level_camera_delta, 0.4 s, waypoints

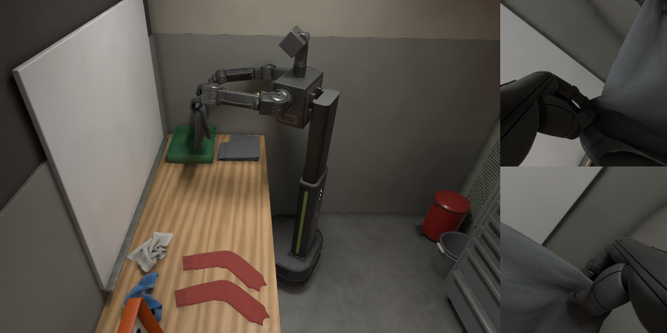R -297 916 1984, -25 97 0, -96 -25 9, 4, tips 13 27 104, 19 43 106, 3 43 107, -11 37 102, -23 40 92. L -303 916 1807, -25 97 0, 88 22 -42, 0, tips 19 -44 100, 20 -54 107, 5 -41 103, -11 -40 103, -23 -43 92. Base. Camera 1254, 1 59 81, 100 -2 0

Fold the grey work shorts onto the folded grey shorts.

R496502500500500500496t506540477i495475486m502485490r501496498l500500500 L496502500500500500500t499476484i495528487m500505497r500500500l500500500 B500500500
